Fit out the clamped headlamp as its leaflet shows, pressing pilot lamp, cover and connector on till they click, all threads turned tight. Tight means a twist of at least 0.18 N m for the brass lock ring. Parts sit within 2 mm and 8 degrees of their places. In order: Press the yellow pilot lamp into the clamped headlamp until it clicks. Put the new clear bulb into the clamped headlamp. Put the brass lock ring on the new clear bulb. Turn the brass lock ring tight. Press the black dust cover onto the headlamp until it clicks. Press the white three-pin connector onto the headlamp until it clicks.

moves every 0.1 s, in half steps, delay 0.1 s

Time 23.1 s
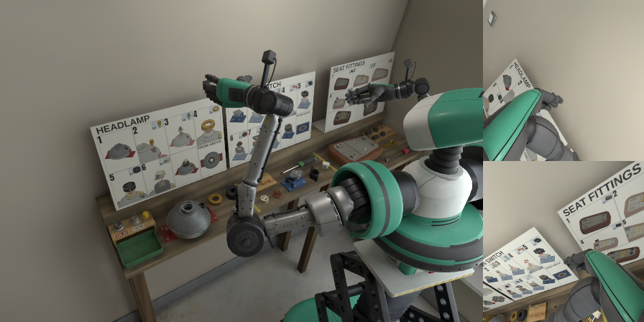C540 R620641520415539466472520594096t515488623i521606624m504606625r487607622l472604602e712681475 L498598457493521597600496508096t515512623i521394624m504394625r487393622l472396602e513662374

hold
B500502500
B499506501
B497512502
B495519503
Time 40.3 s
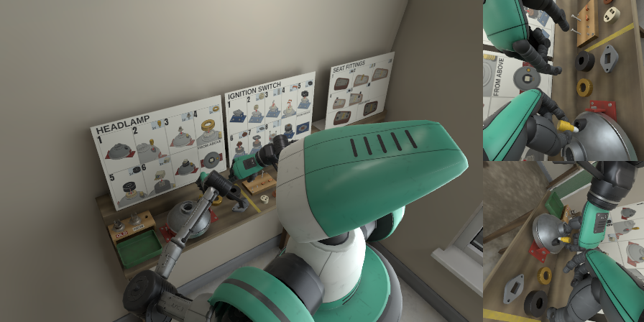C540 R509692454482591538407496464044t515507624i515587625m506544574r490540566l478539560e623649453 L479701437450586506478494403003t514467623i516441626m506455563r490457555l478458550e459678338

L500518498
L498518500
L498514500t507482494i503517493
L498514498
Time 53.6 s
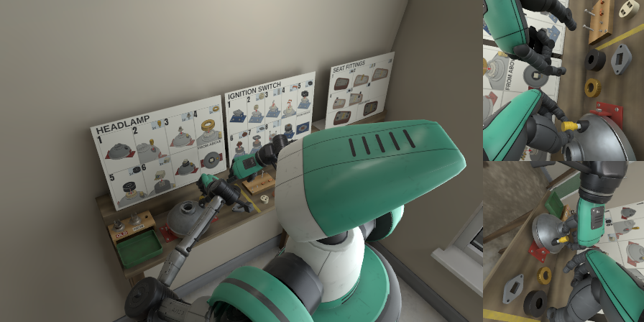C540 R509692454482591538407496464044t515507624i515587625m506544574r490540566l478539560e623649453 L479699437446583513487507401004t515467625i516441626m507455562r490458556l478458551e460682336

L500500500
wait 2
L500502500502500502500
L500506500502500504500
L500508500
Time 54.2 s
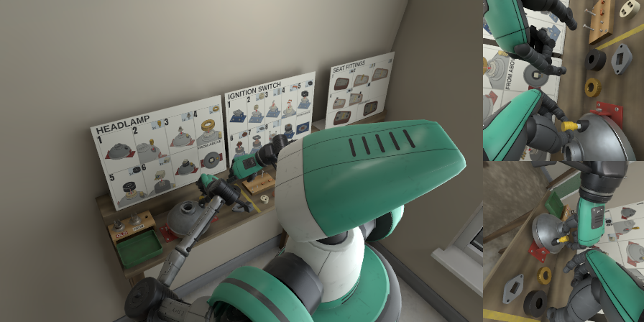C540 R509692454482591538407496464044t515507624i515587625m506544574r490540566l478539560e623649453 L479699437446583513487507401004t515467625i516441626m507455562r490458556l478458551e460682336

L500508500
L500508500
L500510500
L500510500
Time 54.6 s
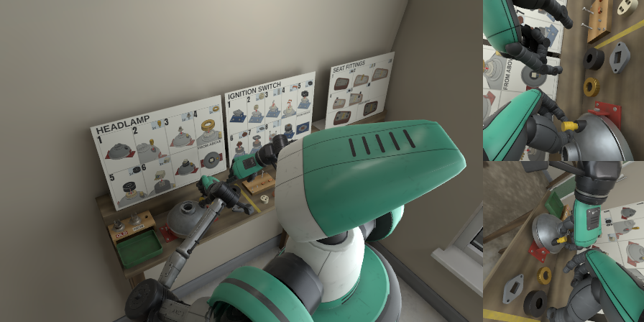C540 R509692454482591538407496464044t515507624i515587625m506544574r490540566l478539560e623649453 L479701437445582514487508401004t515467625i516441626m507455562r490458556l478458551e461682335

L498510500
L498506500
L500504500
L500504500
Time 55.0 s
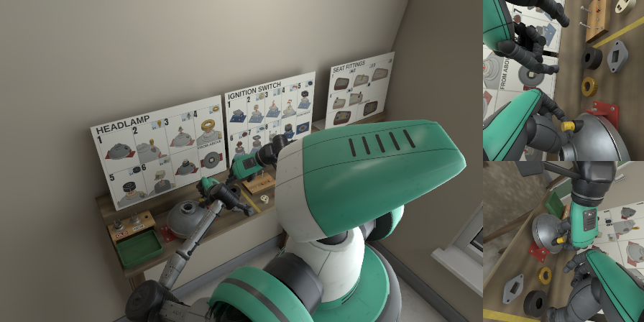C540 R509692454482591538407496464044t515507624i515587625m506544574r490540566l478539560e623649453 L479703437445582514487508401004t515467625i516441626m507455562r490458556l478458551e461683335

hold
hold
Lt504478492i504522491m500500501
Lt504475491i504524490
L500506500t504475490r500499500
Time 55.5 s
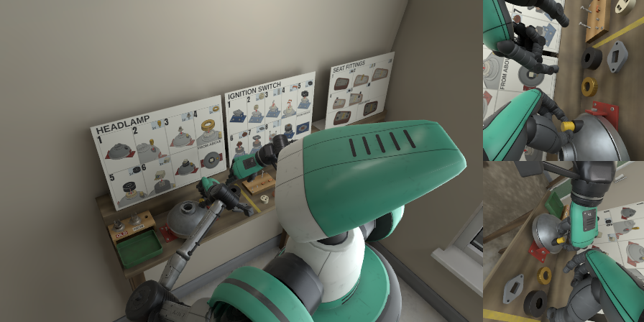C540 R509692454482591538407496464044t515507624i515587625m506544574r490540566l478539560e623649453 L479703437445582514487508401003t515466624i516441626m507455563r490458556l478458551e461683335

L500510500i504525489
L500514498m500500499
L500516498t506476491
L498516500t508475490
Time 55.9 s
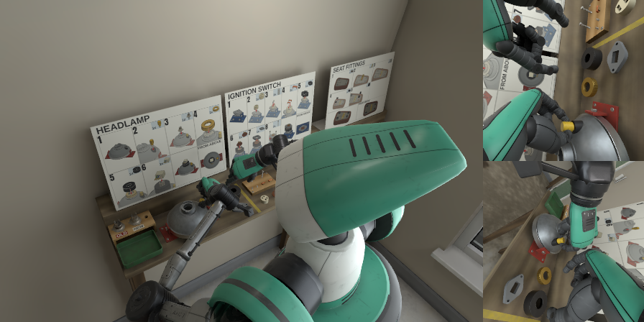C540 R509692454482591538407496464044t515507624i515587625m506544574r490540566l478539560e623649453 L479703437445582514487508401003t512466624i516441625m507455563r490457556l478458551e461683335

L496518500
L496520498
L496520498
hold
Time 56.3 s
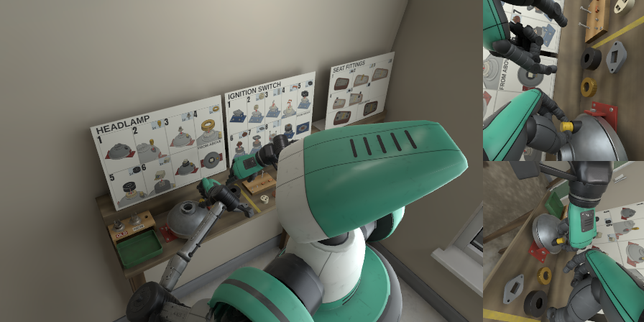C540 R509692454482590539407496464044t515507624i515587625m506544574r490540566l478539560e623649453 L479703437445582515487509401003t512466624i516441625m507455562r490457556l478458551e461684334

Lt509475490i504524490
hold
hold
L498520500
L500516500t504476491i501525489
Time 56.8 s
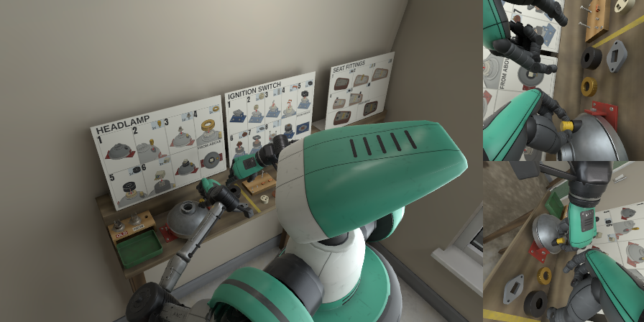C540 R509692454482590538407496464044t515507624i515587625m506544574r490540566l478539560e623649453 L479703437444582515487509401002t513465624i519441626m507455562r490457556l478458551e461684334

L500506500
L498498500e494490504
L498492500
L498490500
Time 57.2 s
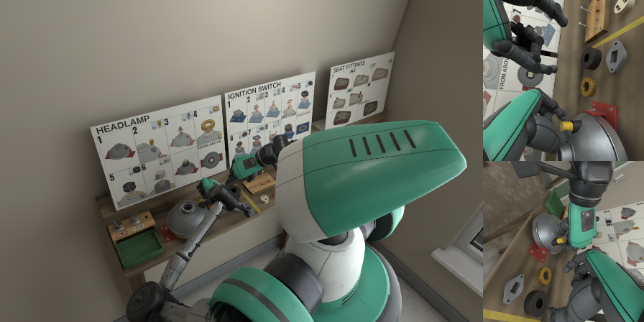C540 R509692454482591538407496464044t515507624i515587625m506544574r490540566l478539560e623649453 L479703437445582514487508401003t512466624i517441626m507455562r490457556l478458551e460683335

hold
hold
hold
L500496500t502487496i501513496
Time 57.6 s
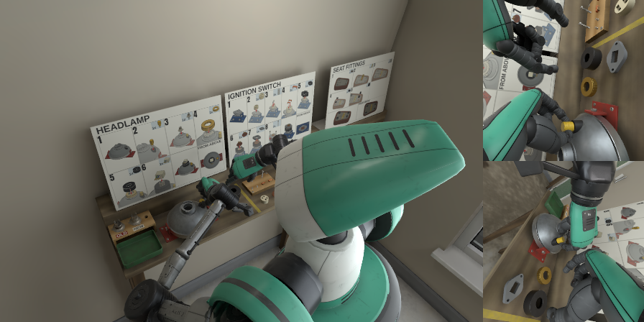C540 R509692454482591538407496464044t515507624i515587625m506544574r490540566l478539560e623649453 L479703437445583513487507401003t514466624i518442626m507455562r490457556l478458551e460682335

L500500500t499500500i499500500
Lt500501500i500499500
L500498498t500501500i500498500
L500486498t500501500i500498500
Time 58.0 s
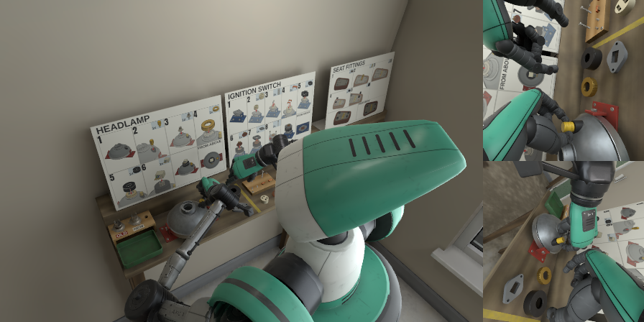C540 R509692454482591538407496464044t515507624i515587625m506544574r490540566l478539560e623649453 L479703437445582514487508401007t513469625i517439626m507455562r490457556l478458551e460682335

L498470498t500502499i500498499
L492448497t501507500i499492499m500501504r500502503l501502502
L477438492500500498500t501509499i499490499m500502507r500503504l500501503
L446454482500502494500t501507500i498492500m499501508r500502507l501502505
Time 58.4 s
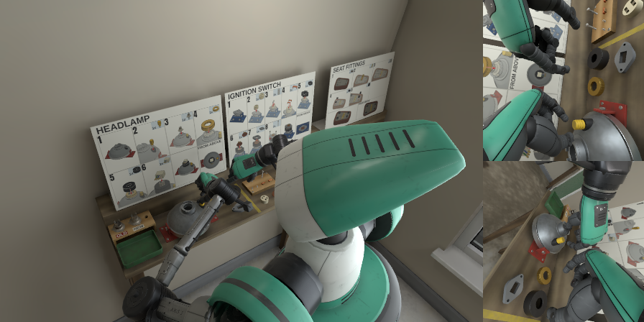C540 R509692454482591538407496464044t515507624i515587625m506544574r490540566l478539560e623649453 L478695437445582514487508401012t514472624i517435625m507456564r490458557l478459552e460681336

L415478473499502492500m499501507l500501504
L397496466499504490500m499500505r500501503
L397500466501504490500m500500502r500500502l500500502
L397504466501504490500m500499502r500500502
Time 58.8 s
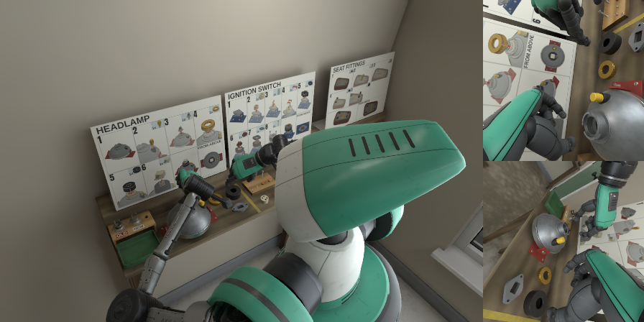C540 R509692454482591538407496464044t515507624i515587625m506544574r490540566l478539560e623649453 L459691431451586515485508401020t514478624i515428625m506457573r490460563l478460557e453677324

L397506468499502492500r500500502l501500502e479482438
L399514468499502492500r500500502
L403520470499502492500m500500501
L415526473501502494500l500501501
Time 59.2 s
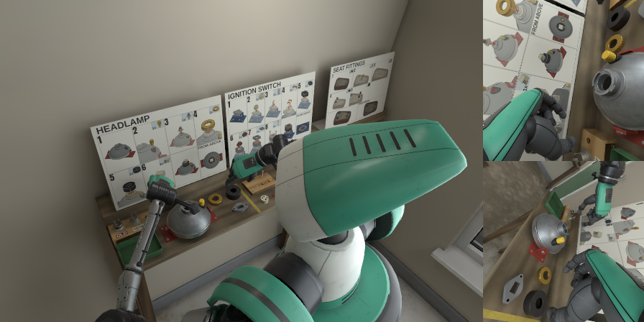C540 R509692454482591538407496464044t515507624i515587625m506544574r490540566l478539560e623649453 L439694424456589515484509402020t514478624i515429625m506456574r490460566l479460559e449674313

L432522478502502496500
L453518484
L471512490
L486506495
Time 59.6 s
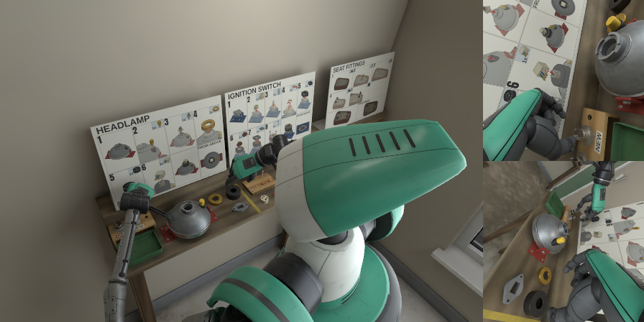C540 R509692454482591538407496464044t515507624i515587625m506544574r490540566l478539560e623649453 L428698421458589516483510402020t514478624i515429625m506457574r490460566l478461560e449674308

L492504497
hold
L498500500500500498500
hold
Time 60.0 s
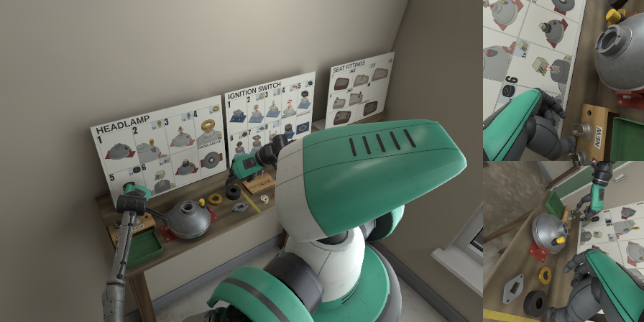C540 R509692454482591538407496464044t515507624i515587625m506544574r490540566l478539560e623649453 L427699421459590516483510402020t514478624i515429625m506457574r490460566l478461560e449674308

hold
hold
L492514503
L484528505
L486538505
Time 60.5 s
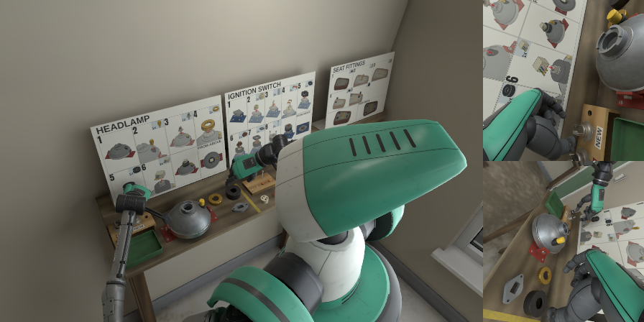C540 R509692454482591538407496464044t515507624i515587625m506544574r490540566l478539560e623649453 L426700421459590516483510402020t514478624i515429625m506457574r490460566l478461560e449675309

L492534503
L496528500
L498520500
L500514500
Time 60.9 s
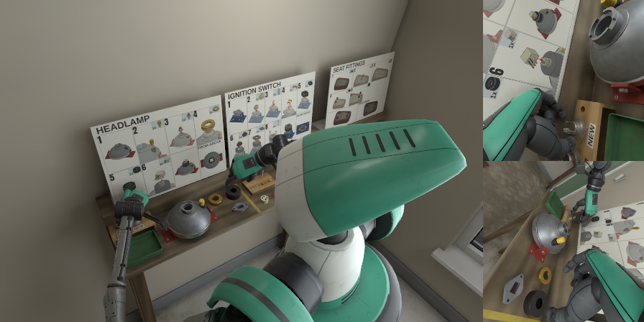C540 R509692454482591538407496464044t515507624i515587625m506544574r490540566l478539560e623649453 L424707422459590516483510402020t514478624i515429625m506457574r490460566l478461560e450677309

hold
L500502500
hold
hold
L502502498t501495500i500505500
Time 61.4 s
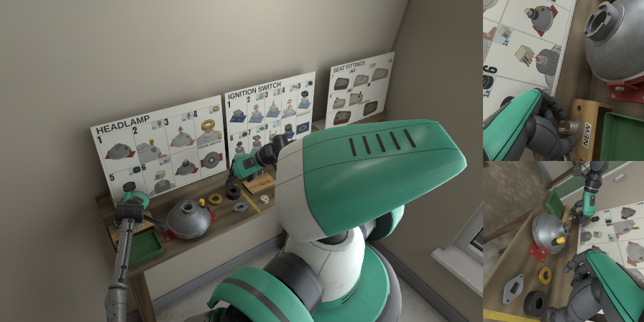C540 R509692454482591538407496464044t515507624i515587625m506544574r490540566l478539560e623649453 L424708422459590516483510402020t514478624i515429625m506457574r490460566l478461560e450677309

L502504498
Li500505500
Lt500496500i500505500
Lt500496500i500505500
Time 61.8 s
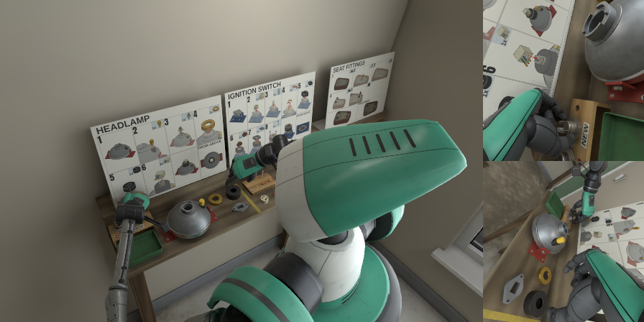C540 R509692454482591538407496464044t515507624i515587625m506544574r490540566l478539560e623649453 L424709422459590516483510402012t515473624i516434626m506457574r490460566l478461560e450677308

Li500506500
Lt500496500i500506500
L500496500t500495499i500506498m500500499
L500474500t501488497i502512496m500500497r500500497l501499498
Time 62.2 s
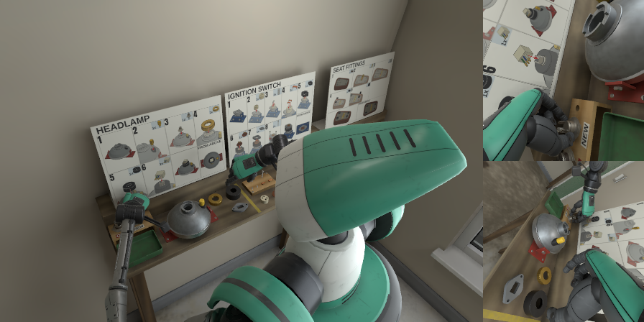C540 R509692454482591538407496464044t515507624i515587625m506544574r490540566l478539560e623649453 L424709422459590516483510402009t515471625i515438626m506457574r490460566l478461560e450677308

L502446500t502483494i503517493
L510416501500502500500i503516494m500500497r500500497l501499497
L524406502500508500500t501482494i503517494m500500497r500500497l501500497
L549420508500526500500m500500497r500500497
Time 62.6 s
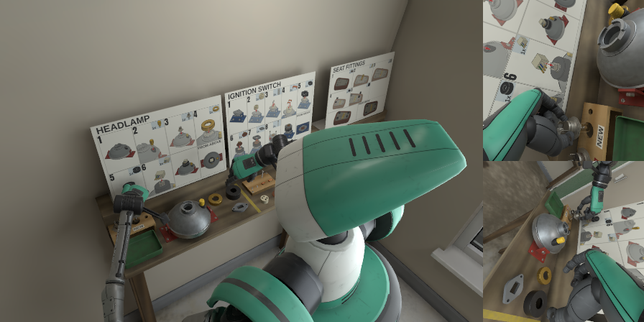C540 R509692454482591538407496464044t515507624i515587625m506544574r490540566l478539560e623649453 L426695422459590517481510402007t516470624i516439625m506456571r490460563l479460556e448673310

L573446510498546500500m500500497r500500497l500500498
L590468515498558500500m500500497r500500497l500500498
L600474516500562500500
L604478518500562500500m500500497r500499497l500499498
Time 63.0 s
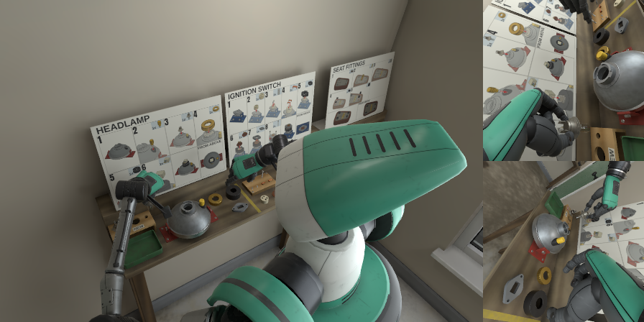C540 R509692454482591538407496464044t515507624i515587625m506544574r490540566l478539560e623649453 L443686425467590530448509415007t515470624i516439625m506456567r490460559l479460554e447670312

L602478518498562498500
L594484516498558498500m500500497l500499498
L582492515500552498500
L559508511500536500500m500499498r500499499l500499499
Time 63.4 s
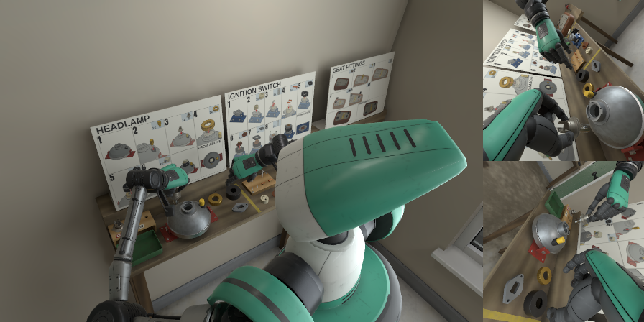C540 R509692454482591538407496464044t515507624i515587625m506544574r490540566l478539560e623649453 L463683429481590539419509442007t515470624i516439625m506456564r490459557l478459552e449670320

L537524507500522500500e505506514
L516540503
L506544500r499499499
L502542500
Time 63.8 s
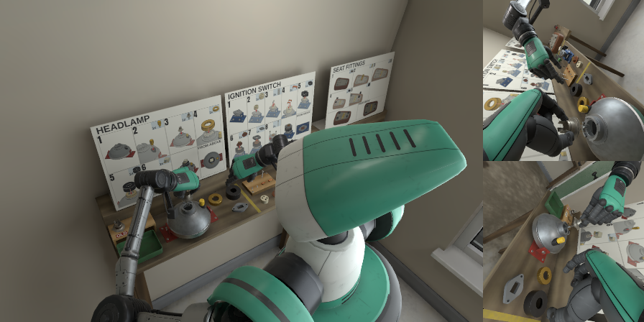C540 R509692454482591538407496464044t515507624i515587625m506544574r490540566l478539560e623649453 L468689430485590541414509450008t515470624i516439625m506455563r490458556l478458551e450673321

L500534500
L500522500
L500512500
L500506500
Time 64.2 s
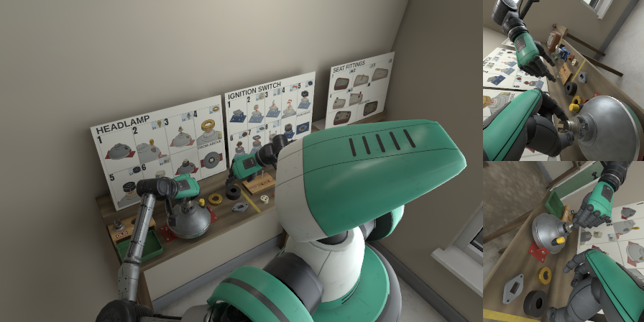C540 R509692454482591538407496464044t515507624i515587625m506544574r490540566l478539560e623649453 L468694430485590541414509450008t515470624i516439625m506455563r489458556l478458551e451675321

hold
hold
Lt503482494r500499500
hold
L500500498500502500500
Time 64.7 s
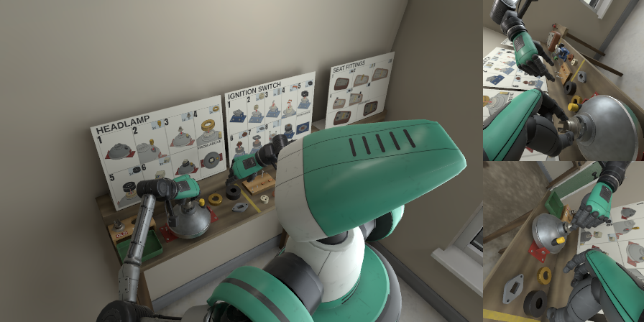C540 R509692454482591538407496464044t515507624i515587625m506544574r490540566l478539560e623649453 L468695430485590541414509450008t516470624i516439625m506455563r490457556l478458551e451675320

L500504498504506500500
L500506498504506500500
L500506498
L500506500
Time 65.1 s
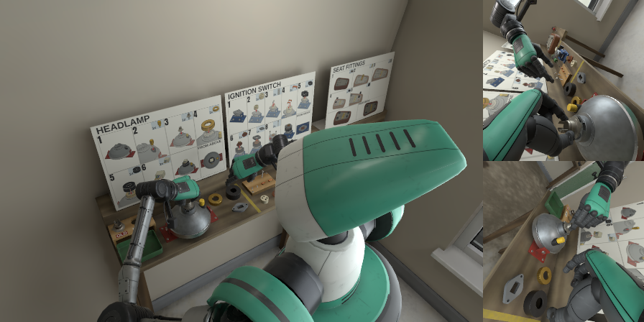C540 R509692454482591538407496464044t515507624i515587625m506544574r490540566l478539560e623649453 L468696429487589543412510453008t517470624i516439625m506455563r490457556l478458551e451676320

L500506500t501483495
L500508500
L500506500
L500508500
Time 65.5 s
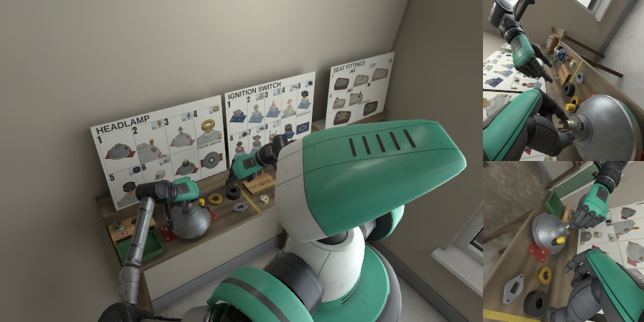C540 R509692454482591538407496464044t515507624i515587625m506544574r490540566l478539560e623649453 L468697430487589543412510453008t516470624i516439625m506455563r490457556l478458551e451676320

L500508498
L500508498
hold
hold
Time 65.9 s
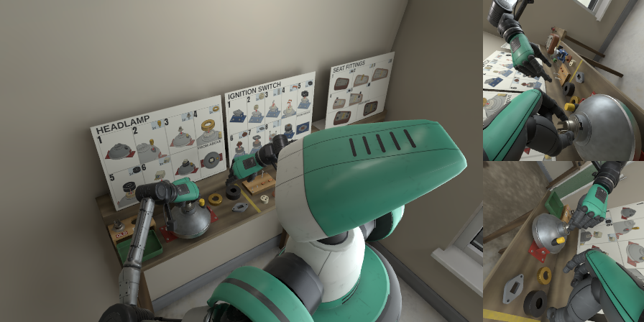C540 R509692454482591538407496464044t515507624i515587625m506544574r490540566l478539560e623649453 L468697429487589543413510453008t515469624i516439625m506455563r490457556l478458551e451677319

L500500500
L500494500
L500490500
L500488500
L502490498
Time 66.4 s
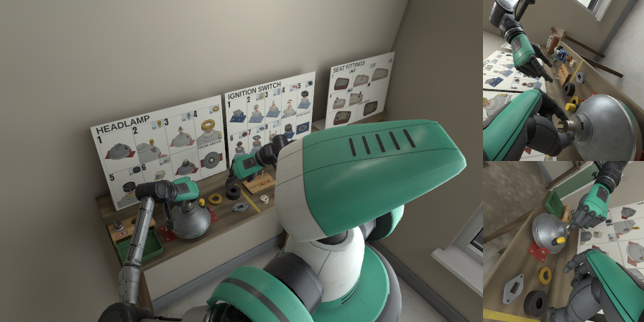C540 R509692454482591538407496464044t515507624i515587625m506544574r490540566l478539560e623649453 L468696430487589543413510453008t516470624i516439625m506455563r490457556l478458551e451676320

L502492498
hold
hold
hold
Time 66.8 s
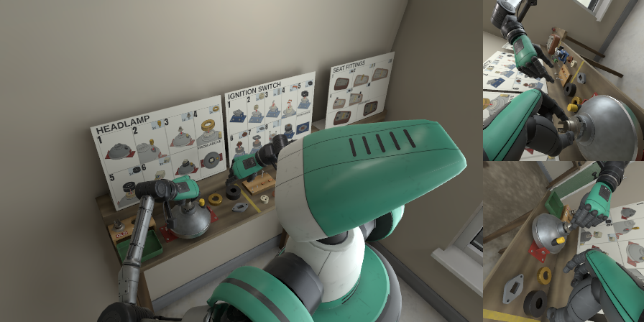C540 R509692454482591538407496464044t515507624i515587625m506544574r490540566l478539560e623649453 L468695429487589543413510453008t516470624i516439625m506455563r490457556l478458551e451676320

L502502502502504506500
L502504502503508512500
L502506500503508512500
L500506500
L500506500
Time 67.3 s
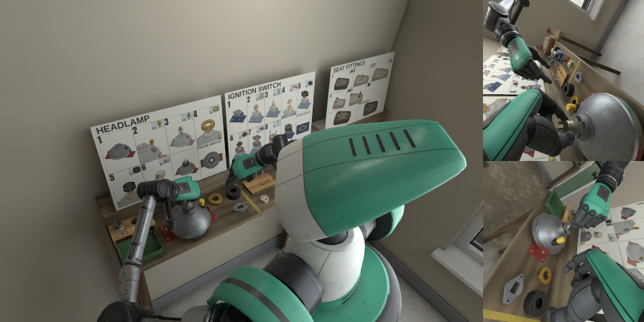C540 R509692454482591538407496464044t515507624i515587625m506544574r490540566l478539560e623649453 L468696430483588545410505457008t516470624i516439625m506455563r490457556l478458551e451676320

L500506500
L500508500
L500508500
L500508500
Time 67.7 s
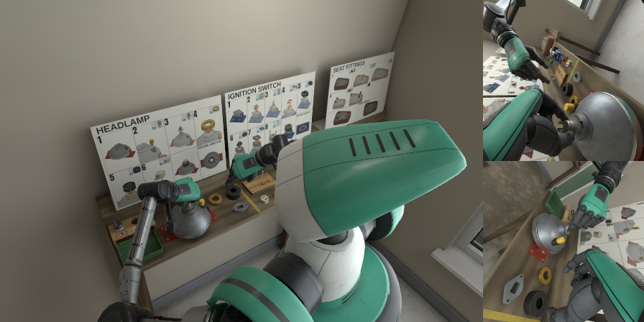C540 R509692454482591538407496464044t515507624i515587625m506544574r490540566l478539560e623649453 L468697430483587546410505457008t516470624i516439625m506455563r490457556l478458551e451676320

L500508500
L500508500
hold
hold
R492506501500504500500 L500504500t501491498i501509498
